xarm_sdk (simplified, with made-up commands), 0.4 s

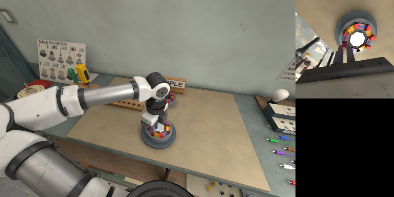R 544 66 110, 0 0 -100, 93 -38 0, 12. Base. Head 14 43. Camera 251 20 552, 71 18 -68, 24 -97 0
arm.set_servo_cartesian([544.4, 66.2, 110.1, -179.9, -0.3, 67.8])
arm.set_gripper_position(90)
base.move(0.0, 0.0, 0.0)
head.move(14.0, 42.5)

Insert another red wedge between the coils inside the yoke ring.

arm.set_servo_cartesian([544.3, 66.2, 85.4, -179.9, -0.3, 67.8])
arm.set_gripper_position(0)
base.move(0.1, -0.3, 0.0)
